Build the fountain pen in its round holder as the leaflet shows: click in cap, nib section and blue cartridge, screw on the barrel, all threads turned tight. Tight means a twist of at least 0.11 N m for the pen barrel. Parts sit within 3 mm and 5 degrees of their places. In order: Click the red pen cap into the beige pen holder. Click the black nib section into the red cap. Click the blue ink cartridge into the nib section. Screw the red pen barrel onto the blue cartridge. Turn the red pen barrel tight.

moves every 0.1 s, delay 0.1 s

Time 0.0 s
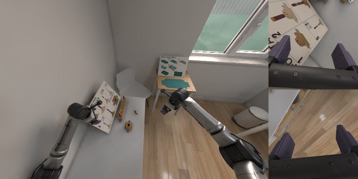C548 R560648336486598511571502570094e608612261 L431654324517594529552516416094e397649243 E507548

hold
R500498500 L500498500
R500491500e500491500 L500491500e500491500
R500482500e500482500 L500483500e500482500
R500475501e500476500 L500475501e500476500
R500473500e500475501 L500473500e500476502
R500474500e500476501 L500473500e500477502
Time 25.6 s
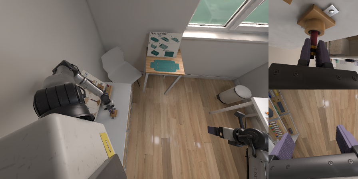C566 R626647246501598517599502485094e594611163 L451726290525582448590500543015e399619330 E560565

hold
L499498500
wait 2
L499499500500500500521
L499500500
hold
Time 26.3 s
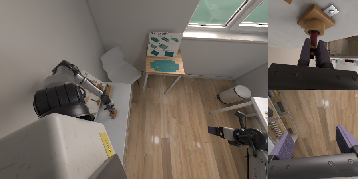C566 R626647246501598517599502485094e594611164 L450726290525582449590500543015e399619331 E560565

hold
hold
hold
hold
hold
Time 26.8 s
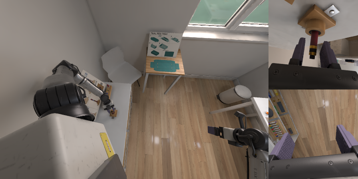C565 R621643252501598517599502485094e589607169 L445722296525582448590500543036e394615336 E560565

L497500507503501501500
L494500515508502503500
L490499526514504505500
L488498533518505506497
L485497541522505507500e490485502
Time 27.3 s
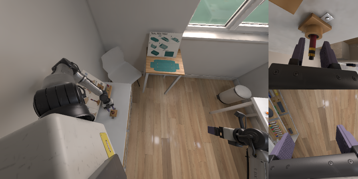C565 R621643252501598517599502485094e589607169 L443722301520588457592499540036e395612338 E560565

L482496549526506508500e486486498
L479495555530507509500e486487497
L479494558531508509492e489489497
L480493557531508509500
L481493554529507509496
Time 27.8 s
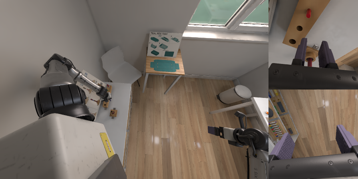C566 R626647247501598517599502485094e594611164 L439723321504600499596497528026e394608333 E560565

L484494546525506508495
L488496533518504506500
L493498518510502504500
L497499507505501502500
hold
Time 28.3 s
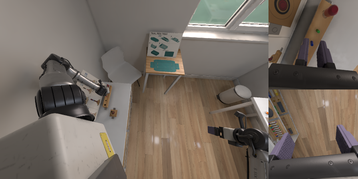C566 R626647246501598517599502485094e594611164 L432721340494594535598499519021e393608332 E560565

hold
hold
L500506500
L500513500
L500518499499500500500
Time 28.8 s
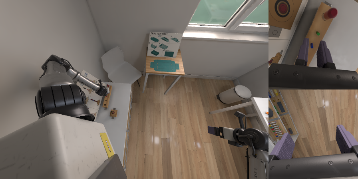C565 R621643252501598517599502485094e589607169 L426718347493593537598500518021e387605336 E560565

L499518499
L500515500
L500510499
L500505500
hold
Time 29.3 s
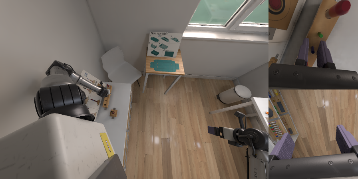C566 R626647246501598517599502485094e594611164 L431729341493593536598500518021e393616327 E560565

hold
L501500500500500500492
hold
L500500500
L499500500500500500494
hold
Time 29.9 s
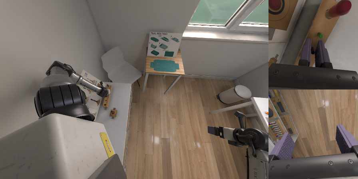C566 R626647246501598517599502485094e594611164 L431730341493593536598500518013e393616327 E560565

L500500500500500500497
hold
hold
hold
L500500500500500500497
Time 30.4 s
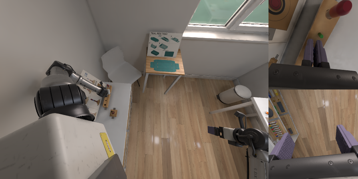C566 R626647246501598517599502485094e594611164 L431730341493593536598500518006e393616327 E560565

hold
hold
L500494500
L500488500
L500483500
L501480498
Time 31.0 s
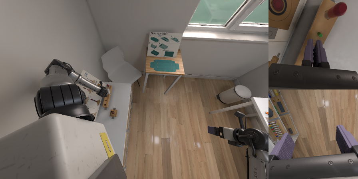C565 R621643252501598517599502485094e589607169 L426723346493593536598500518006e388610334 E560565

L505477488
L509477476
L514482462
L518487453
L520492448
